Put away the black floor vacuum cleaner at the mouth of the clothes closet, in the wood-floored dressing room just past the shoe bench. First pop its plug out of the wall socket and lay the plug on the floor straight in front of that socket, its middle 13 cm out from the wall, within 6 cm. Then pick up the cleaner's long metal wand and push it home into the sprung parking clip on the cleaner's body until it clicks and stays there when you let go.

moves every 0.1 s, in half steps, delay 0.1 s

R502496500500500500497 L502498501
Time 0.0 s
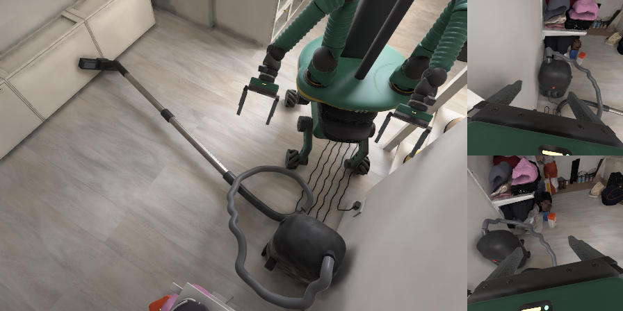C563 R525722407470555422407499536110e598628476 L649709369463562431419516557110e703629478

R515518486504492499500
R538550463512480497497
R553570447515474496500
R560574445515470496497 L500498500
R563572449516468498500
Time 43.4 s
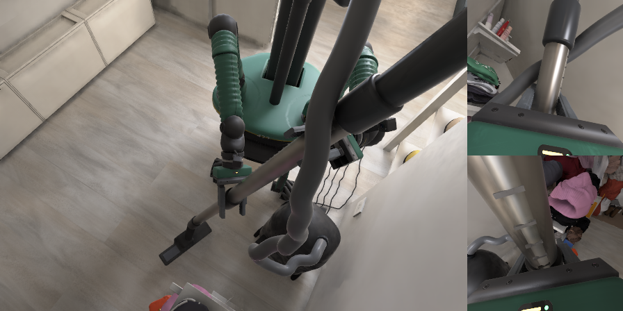C563 R506708305504559420407474475055e493642435 L527596305422454458463481591042e593640411

R530474503508468490500e387550469 L500478516494512501500
R528472505508466490500e389566462 L499478519492512502500
R528476503508466492500e408572455 L500482515495510503500
R526478506509468494500 L499484511495510503500
R529476509511466493500 L500482515493512504500
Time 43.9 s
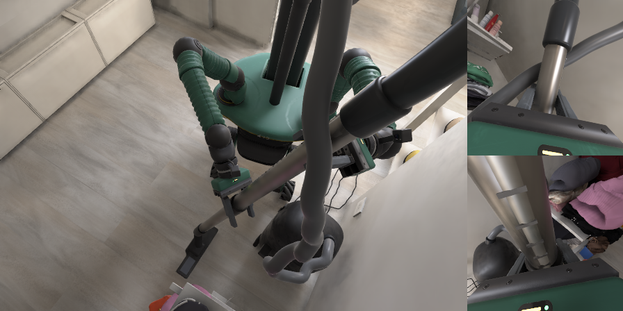C563 R513708303532564430419480445055e465657425 L530595304418454467471485594043e592642404

R531478509511464495500 L499482513493512504500
R532480510511466495500e484566438 L499484511493512504500
R530482511511468495500e497560439 L499484511493510506500
R521482509509480496500e507536457 L497486511495508505500
L496486509
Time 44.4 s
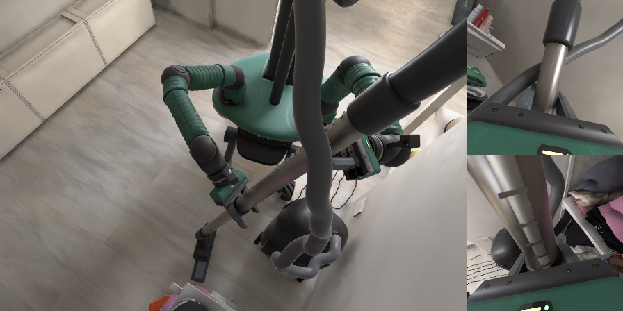C563 R519707304554567449441486420055e456674413 L531595305415454476479489597043e591644399

hold
R506478507504504499500
R506480507
hold
hold
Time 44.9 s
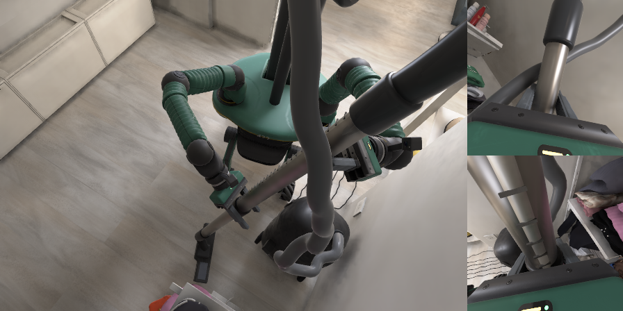C563 R519707304557567451444487418055e456676411 L531595305414453478481489598043e591644397

hold
hold
hold
hold
hold
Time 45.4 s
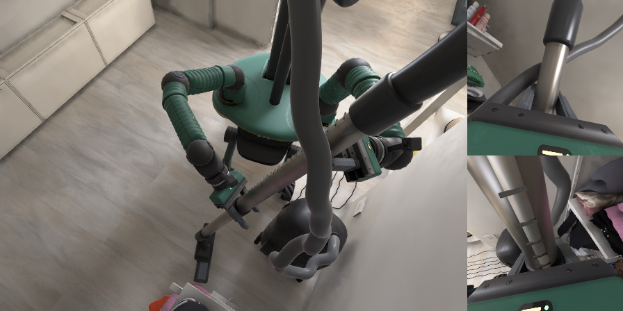C563 R519707304557567451444488418055e455677411 L531595305414453478481489598043e591644397

L494484508497498505490
hold
hold
hold
R508480506504506499508
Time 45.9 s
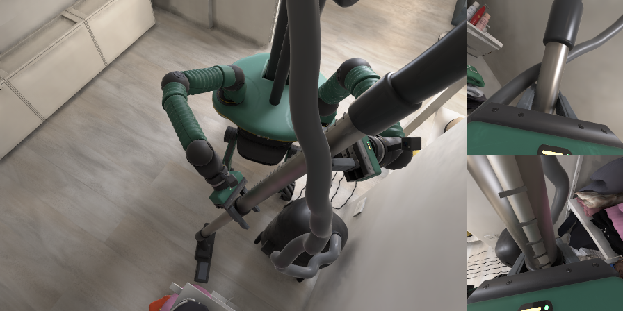C563 R519707304557566452444488418055e455677411 L531595305414454478481489598042e591644397

R504480501502516500500 L495486505499492504500
R499484496499528502500 L496484501503484505500
R495484495495534503500 L499480502503482503500
R493488496495536503500 L498480500505480503500
R491490496493536504500 L500480498503478503500
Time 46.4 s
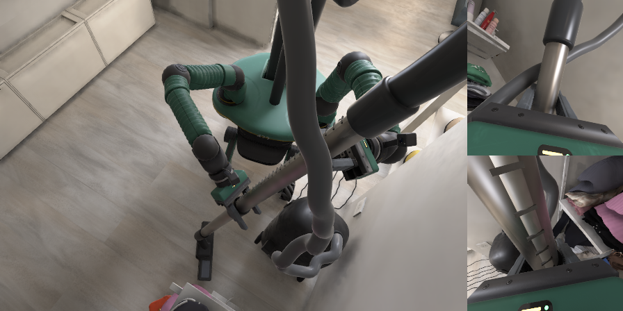C563 R519706303548565442432487428056e457670415 L531596304416455469472487595042e592642403

R489492497492536502500 L500478498503478503500
R489492499492536502500 L502476500503478503500
R489496497493536504500 L504476499502480501500
R490494501493536504500 L504476499502478501500
R486496502492536502500 L504478499502478501500
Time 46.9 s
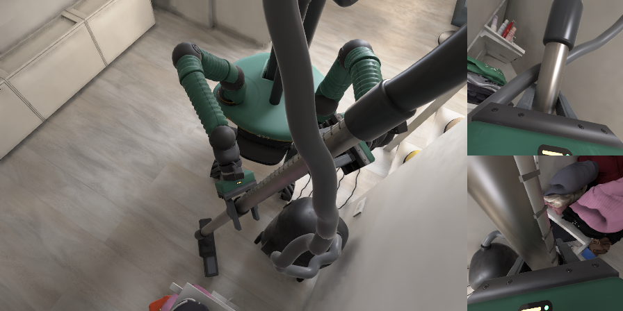C563 R515705300527562426414481453055e468656424 L531597301423458451455481587042e594640412

R484496502492536502500 L504478499502478501500
R482494503492538502500 L505480497502476501500
R479492505490538502500 L496480501502482500500
R475486508490538502500 L503478503504482501500
R489492505492530502500 L513486495509480502500
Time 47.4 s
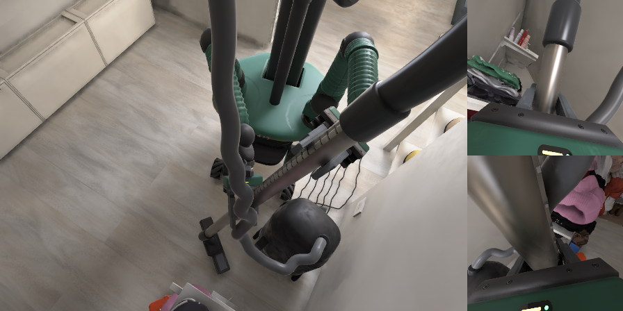C563 R511705299499556417404477486056e492645428 L531596300435460436438479576042e596638419

R493496504494530500500 L504490493510480499500
R485490508492534500500 L500484500508482498500
R486486510492532500500 L505482505506482500500
R489492507494522501500 L507486504504488501500
R493492506
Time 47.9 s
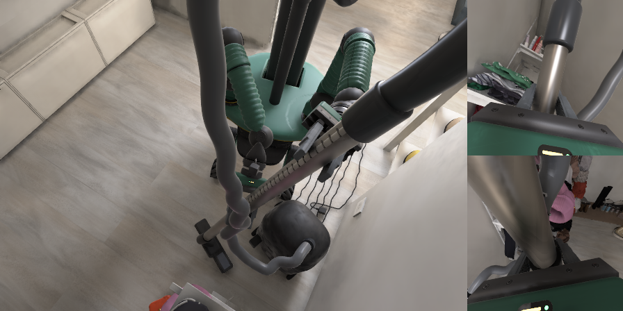C563 R507704299474550417404476515056e500645426 L533597297448465422425476561042e597638422

L498484509
R500490506
hold
R501492506500500498500
hold
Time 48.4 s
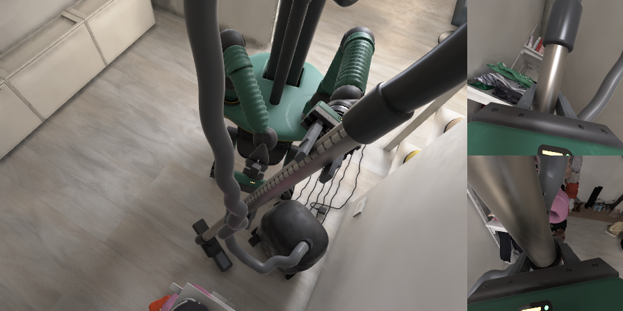C563 R507704299470549418405475520056e500645425 L533597297450466420423475559042e597638422

hold
hold
R501492506498500499490
hold
hold
hold
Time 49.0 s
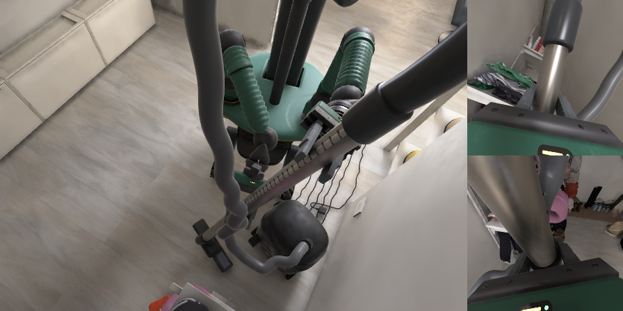C563 R507704299470549418405475520055e500645425 L533597297450466421423475559042e597638422

R501490506500498498500 L500484508500502502508
R503492505501488498500 L499482511499506502500
R507492504503476497500 L493486514497514503500
R514488507507468496500 L489492515495518503500
R518488508507464494500 L489498515496520501500
R521488509506462492500 L488502509496520501500
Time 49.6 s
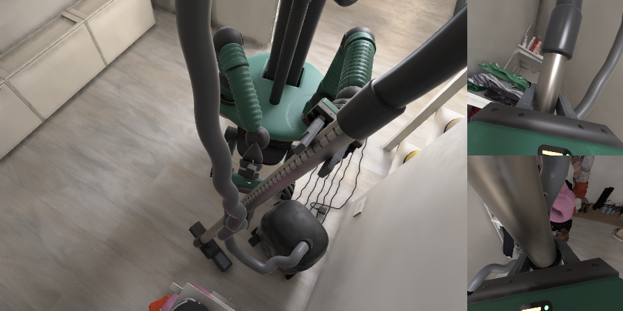C563 R506706299480552417404474507055e498644427 L532595300444462426429477566043e597638422

R521490511506462492500 L487504505497520503500
R521492511507460494500 L487512507497522503500
R521494511507460494500 L489508505496522501500
R521498509506458492500 L488508503496520501500
R521496511508458492500 L490516502497520503500
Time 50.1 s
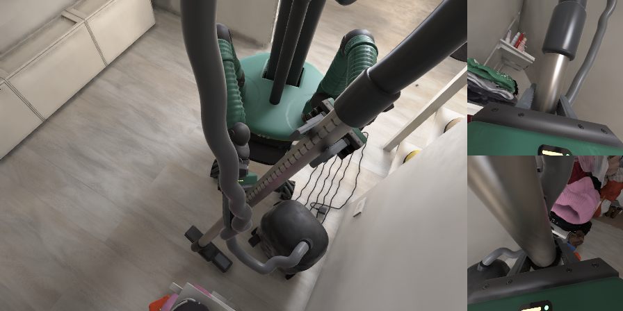C563 R508706300504558418406474477055e488645429 L529594304432457441442481580043e596638419

R523498517510458491500 L492516502499518502500
R521498517512456491500 L492518500498520500500
R519498518512456491500e391584470 L487512499496522501500
R517500516512458489500e411584467 L487512499496522501500
R517500518512458491500e428584463 L492512500496522501500
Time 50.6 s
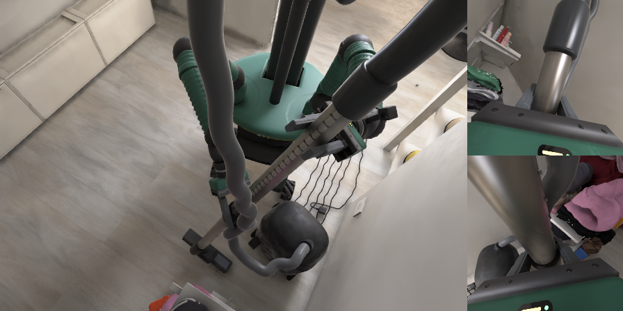C563 R510706302528562427417476449056e465657425 L527593308424453456457486589044e594639413

R516502521515458492500e446580458 L492514502496522501500
R518504522515456492500 L494514500499520502500
R517504525516456492500 L494516500499520502500
R516504521514466490500 L493516498498516500500
hold
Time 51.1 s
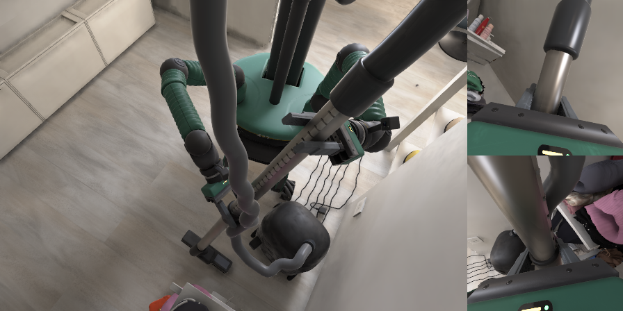C563 R510706305548566443437480425056e454672417 L525593311418450473473491596044e591641406

R515504511
L499518488504504501500
hold
hold
hold
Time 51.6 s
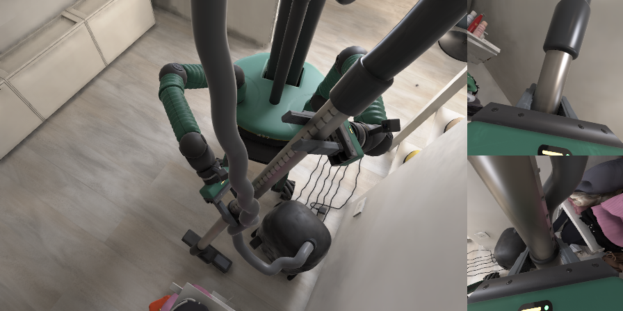C563 R510706306551567446441481421055e453674416 L525593312417449476476493597044e591642404

hold
L498518486504502501490
hold
hold
hold
R516492504 L497506480506504499500
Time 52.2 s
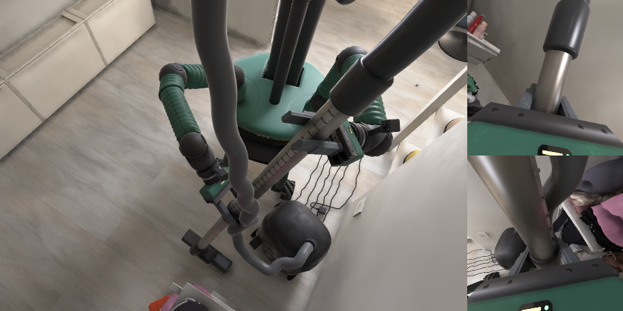C563 R511706306551567446441481421055e453674416 L525593312417449476476493597043e591642404

R517470502510492491500 L496484470508504498500
R519448501510492491500e520512466 L497460466
R519428501508494490500e524510463 L501442479508502500500
R519438493502506491510 L501450487508500500500
R518464483494520491505 L502472485511492501500
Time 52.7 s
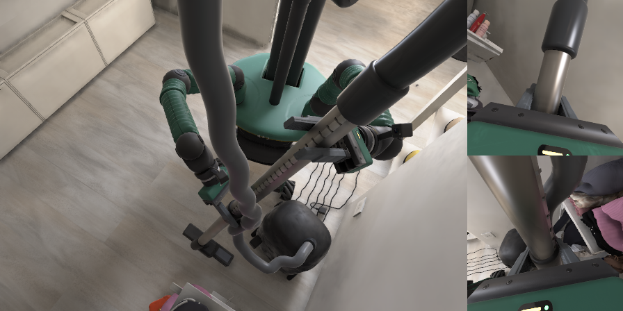C563 R511699304553569450443486419056e457675411 L524585304416451474476491597043e589645397

R511492477488530495500 L503486481515480500500
R504496474483532498500 L503490487516478498500
R501494481485532498500 L504482491514482498500
R495492489489532497500 L502480491514484498500
R490492494491530498500 L500482492514484498500
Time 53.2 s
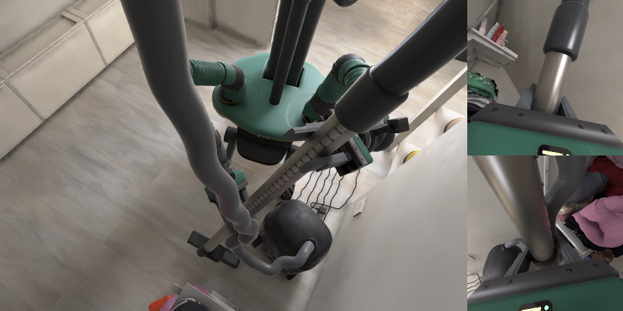C563 R512697297537561430422480441061e459667417 L524585298423453457459485590044e588643400

R486490495492530500500 L501482496515484500500
R489488499492530500500 L503480497515484500500
R485488498492532500500 L501478498515486500500
R477488498492534500500 L502476500513486503500
R475488500494534500500 L506480500513484503500
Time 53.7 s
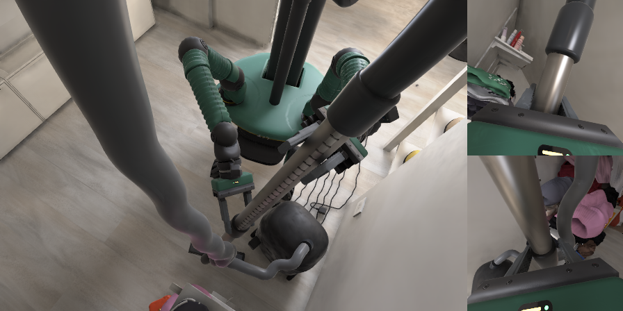C563 R509696294516555418408478467061e472653425 L523585292432458440442480579045e588642405

R475488500494534500500 L507480504513486501500
R475488500492536500500 L505482503513486501500
R476488502492536502500 L504482501511486503500
R478488504494534500500 L505484503511486503500
R480488503494534500500 L505484505511486501500
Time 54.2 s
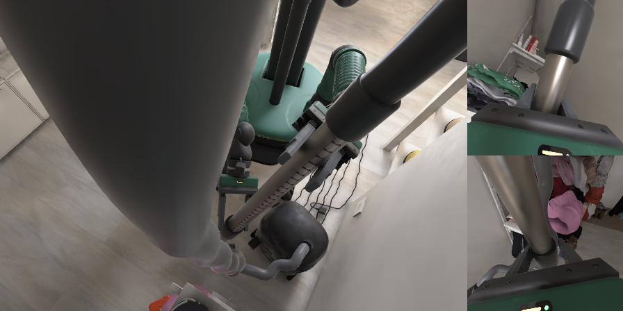C563 R503695293490550414403477499061e491645428 L523585289444463425428476565044e586641407

R481488505494534500500 L505488503511484501500
R486490503494528500500 L507490504507488504500
hold
R498494500
hold
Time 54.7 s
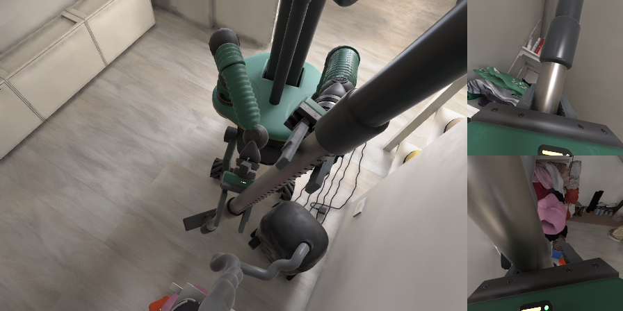C563 R500694294472545415404479520061e496645425 L523584287453467418421474556043e583642407

L506492515
hold
hold
hold
R511482510512504499494
R521472517520504497460
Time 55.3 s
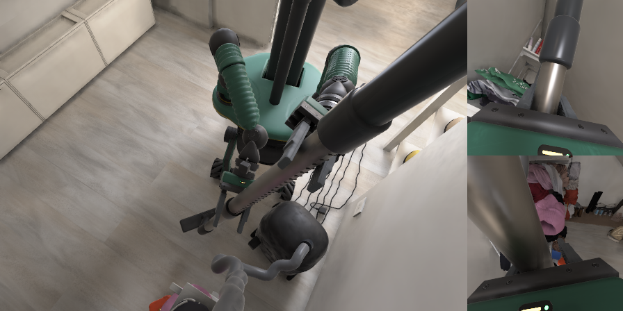C563 R500694294472545415404479520061e496645425 L523584287453467418421474556042e584642407

R520474513517502496460
R512486505509500496460
R506484500505500497490
R504484499503500495490 L496498509
R499482494500496494490 L482494519499508502500
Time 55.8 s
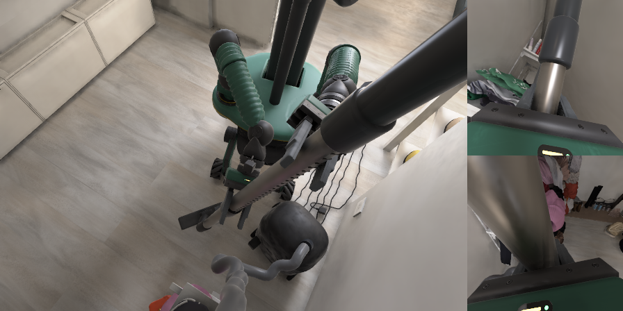C563 R502692296471552420405477519043e496646425 L524583288454467418421473555042e584642408

R493482489498490492500 L466490529492514502500
R488480485496486491500 L458488538488518501500
R487482483493484489500 L455488542485518500500
R496482485498480490500 L460486539485520500506
R513486493504472491500 L473488530490522501500
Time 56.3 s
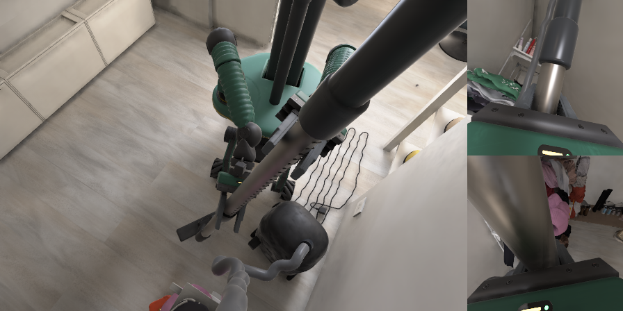C563 R499692292481548414403480511042e494645426 L516582293446461425425480564043e584642408

R522486498506468492500 L485492520496522499500
R529486499506464492500 L487494520495524497500
R529482499506464492500 L488494519497524497500
R527480501505464495500 L488494518497522495500
R530478503505464495500 L488494519495522495500
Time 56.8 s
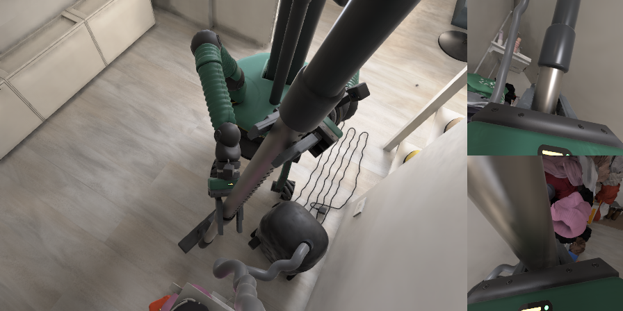C563 R502693291507551414403483482042e480649426 L511580297432458439438487578043e584643404

R528478503505464495500e425562466 L487496520495522497500
R528478505505464497500 L488496519495522497500
R531476507505462497500 L489496521495524495500
R527476508503462497500 L488498519497524495500
R527478510503462497500 L488500519494524493500
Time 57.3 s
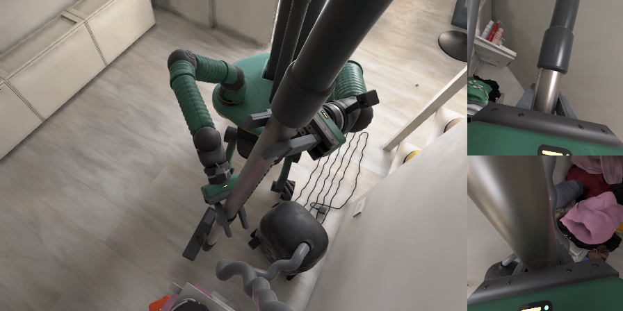C563 R508693292535553423414487451042e461664419 L508579300421459455454493588042e583646397

R530478511503462497500 L488500519494524493500
R528478511503464497500 L492510518495522495500
R526478514504464499500 L494508518495520495500
R525472516504464499500 L495506520495520495500e500572405
R524476512504470499500 L497510513e501556432
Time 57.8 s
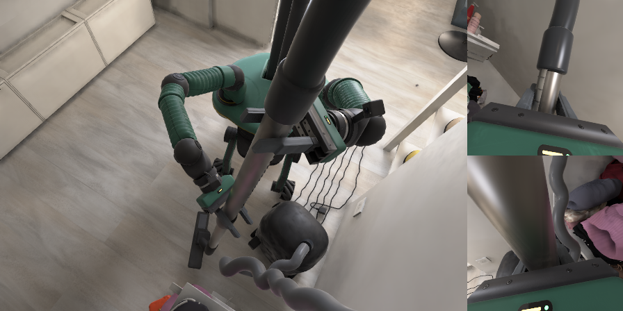C563 R512694294559553439433490426042e456679409 L506580304412461472470498595043e582654383

R517476510504484499500 L498498507
Re524500479 Le498510490
Re521500484 Le499512494
R510482506e525504483 Le500512500
Re525502485 Le499508502
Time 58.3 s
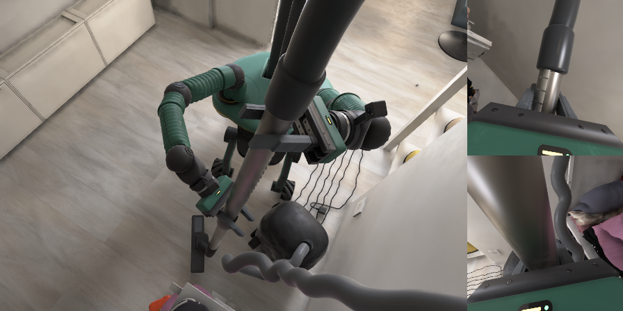C563 R514693295567552448444491418042e457683404 L505579305410462477475500597043e582660374

Le499508502
Le499508502
Le499508502
L500500506e498502499
R510478506502498501500 Le498502499
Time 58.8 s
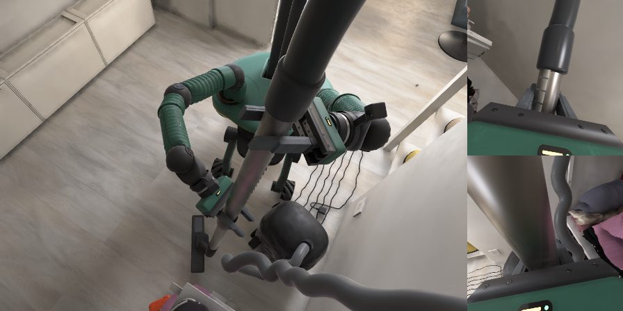C563 R514694295567553448444491418042e457684404 L505580304410462477475500597043e582660374

Le497504497
Le499506496
L500498508500502500509e498504500
Le496502501
R508476508 Le496502501
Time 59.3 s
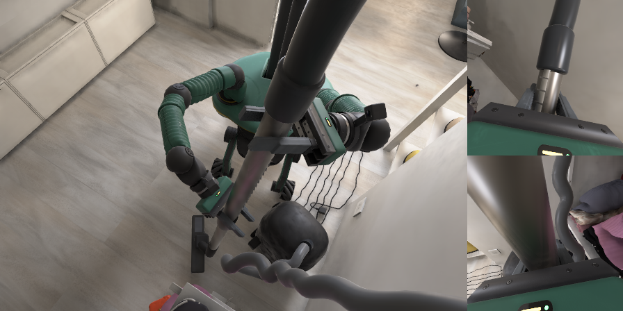C563 R514694295567553448444491418042e457684403 L505580304410462477475500597043e582660373

Le498504500
Le498504500
Le498504500
Le498504500
Le498506499
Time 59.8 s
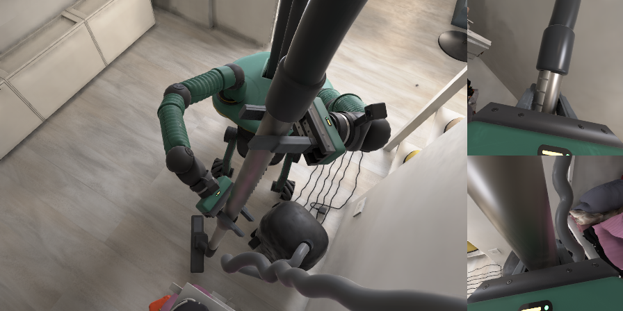C563 R514694295567553448444491418042e457684404 L505579305410462477476500597043e582660374

Le497504497
Le497504497
L501500504500500498500e496504499
L497502503e497500503
Re516490490 L492508502499502496500e497532474
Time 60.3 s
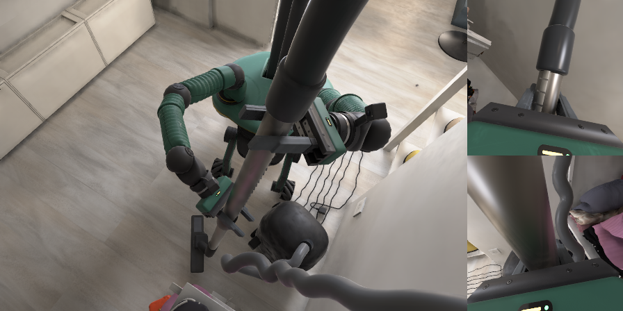C563 R514694295567553448444491418042e457683404 L505579304410462477476500597043e582660373

Re518492489 L484520502500504494500e496524483
L476530502500506492500e497494511
L484544500500508494500e497474530
L489548499501506496500e497470538
L493546498e497470538
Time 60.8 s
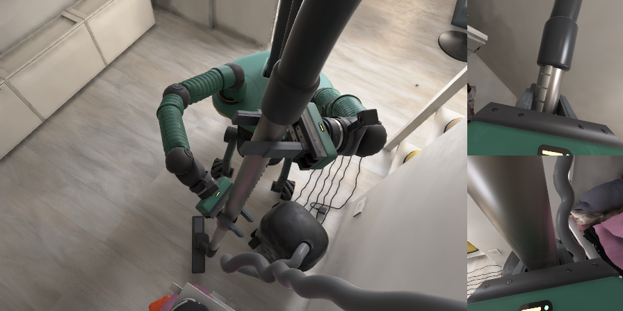C563 R514695295568552448444491418042e456684404 L502584304408465481479500598043e581659375

L498538500500502500500e499470535
L501536504500502500500e500474531
L502522501500500502500e501480527
L501518504e498492517
L499514504e499498511
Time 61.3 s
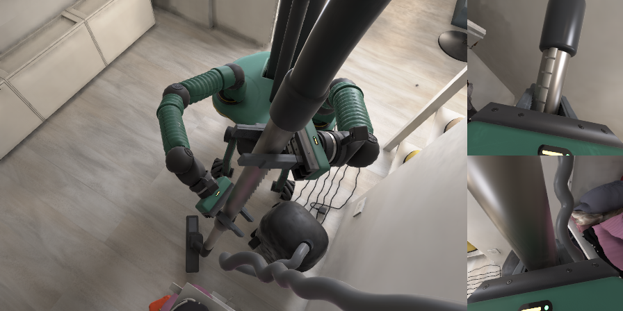C563 R514695295567552448444489418042e456684404 L502592304408465482481500598043e582651385

L501520504e499502502
L498504500e498504500
L498508500e495504497
L497498503
hold
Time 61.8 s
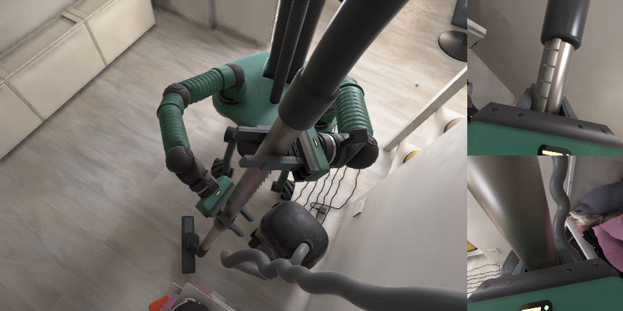C563 R514694295567552448445489417042e456684404 L503594305408465483482500598043e582650386

hold
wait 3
L497500505500500500490
hold
hold
hold
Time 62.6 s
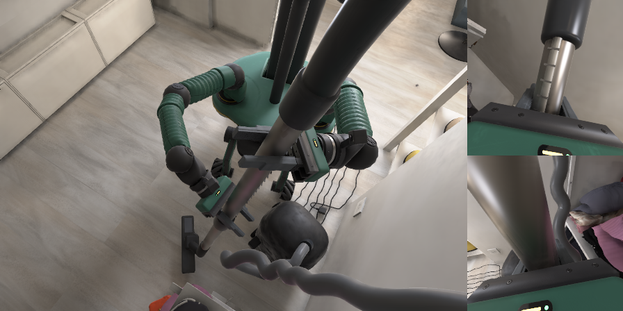C563 R514694295567552448445489418042e456684404 L502593304408465483482500598043e582651385

hold
hold
R509476504506504500510 L499500502500496500500
R507472496506516499500 L499498496501490498500
R499480490504530501500 L500486494503482497500
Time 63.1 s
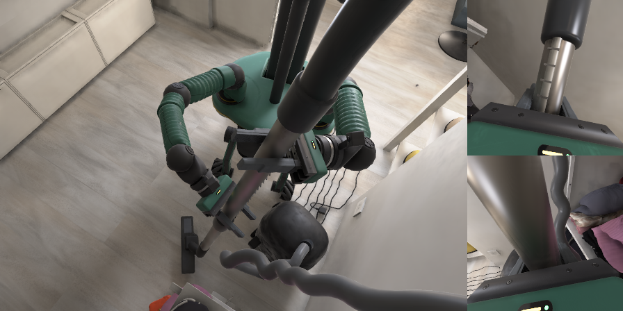C563 R514692294566552446442490419052e457683404 L502595303409464481480499598043e582650386

R499480490500536500500 L497482497502480493500
R499482490500538500500 L497482495502478491500
R498486490500538500493 L498482490502478493500
R498486492499538502500 L500482492501478496500
R496486493499538502500 L500482494500478494500
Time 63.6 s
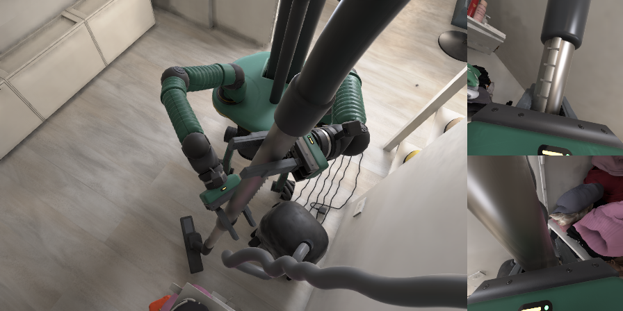C563 R512690291547550428419492442045e456673412 L502594298413468463463495593043e582646393

R496486493498538500500 L502482493502478491500
R497488495500538500500 L500482492502478491500
R495488497500538502500 L502482493502476493500
R496488499500538502500 L502480493502476491500
R496488501500538502500 L503480495502476491500
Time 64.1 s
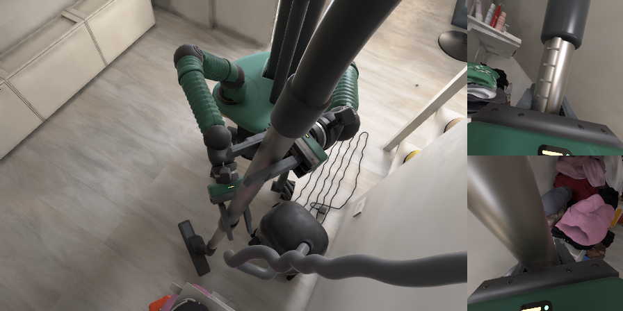C563 R509688288521549415404493472046e468656420 L502593294420471447446494584043e581644398

R495490503502540501500 L502484493502476491500
R495490505502540500500 L504484493502476491500
R497488505502540500500 L507484494502476491500
R496490507502536501460e561492487 L507484494500478494500
R502490508502524501460 L504486501500486494500
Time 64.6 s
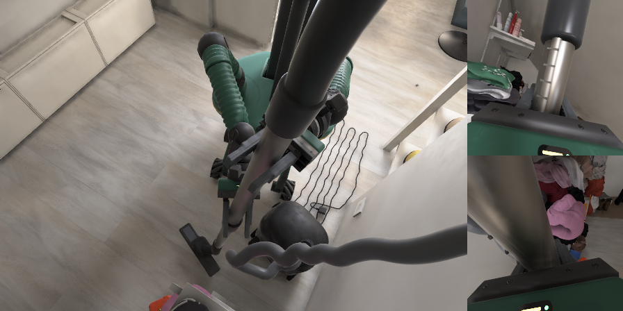C563 R505687287493549413400496505045e488647422 L503591290431476432431494572043e578643401

R506492507502510501460 L503488505
R505496505500504500490
R513496503500498500490 L505494505499498496508
R532496498501486498490 L507492504497506495500
R547492490501472496500 L507494502497516495500
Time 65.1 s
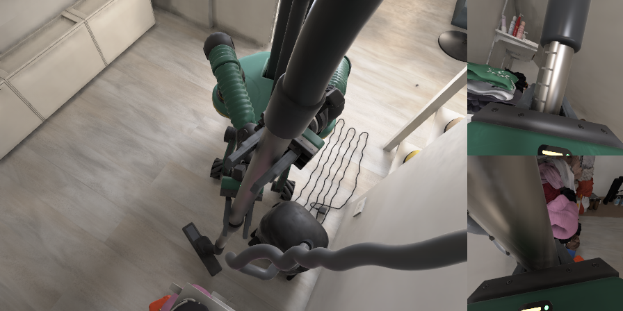C563 R505687287488549414401493510043e492646422 L504590290433476430429494570043e577644402

R557488489502462491500 L506504499495518497500
R558484491501460489500 L504496499495520497500
R556478494501462489500 L504494499495522497500
R555478496501464489500 L506496499496522499500
R553480497501462489500 L506498499496522499500
